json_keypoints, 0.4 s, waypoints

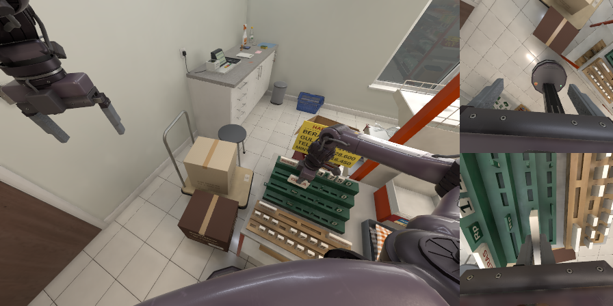R 433 -433 203, 4 5 -100, -76 65 0, 11. L 474 227 596, 0 0 -100, 0 -100 0, 110. Base. Head -14 48. Camera 132 -21 829, 65 -16 -74, -24 -97 0
{"right": {"points": [428.2, -439.1, 323.1, 444.4, -443.5, 203.3, 421.1, -423.3, 203.3]}, "left": {"points": [474.7, 227.0, 716.0, 474.4, 162.0, 595.9, 474.4, 292.0, 596.0]}, "base": [0.0, 0.0, 0.000], "head": [-0.239, 0.836]}

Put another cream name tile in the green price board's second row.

{"right": {"points": [515.0, -432.6, 317.4, 529.7, -431.7, 197.9, 514.5, -418.7, 197.8]}, "left": {"points": [475.6, 226.9, 715.8, 475.4, 161.9, 595.8, 475.2, 291.9, 595.8]}, "base": [0.0, 0.1, 0.000]}
